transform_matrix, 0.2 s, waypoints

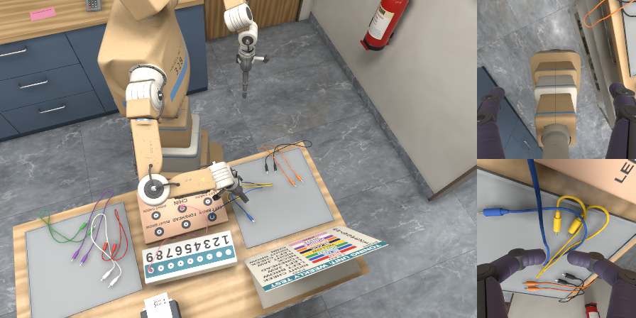R 338 -423 76, 27 19 -94, -58 82 0, 23, tips 0 -20 130, 0 20 130. L 347 -19 266, 0 0 -100, 0 -100 0, 126, tips 0 75 146, 0 -74 147. Base. Camera 293 -951 1310, 3 48 -88, 100 1 3
right matrix: -0.771 -0.578 0.269 0.338 -0.546 0.816 0.189 -0.423 -0.328 -0.001 -0.945 0.076; gripper: 0.023; thumb: 0.000 -0.020 0.130; index: 0.000 0.020 0.130
left matrix: 1.000 0.000 -0.001 0.347 0.000 -1.000 0.001 -0.019 -0.001 -0.001 -1.000 0.266; gripper: 0.126; thumb: 0.000 0.075 0.146; index: 0.000 -0.074 0.147
base: 0.000 0.000 0.000

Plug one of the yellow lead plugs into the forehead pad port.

right matrix: -0.777 -0.570 0.268 0.340 -0.538 0.822 0.188 -0.422 -0.327 0.002 -0.945 0.046; index: 0.000 0.019 0.130
left matrix: 1.000 0.000 0.000 0.347 0.000 -1.000 0.001 -0.019 0.000 -0.001 -1.000 0.266
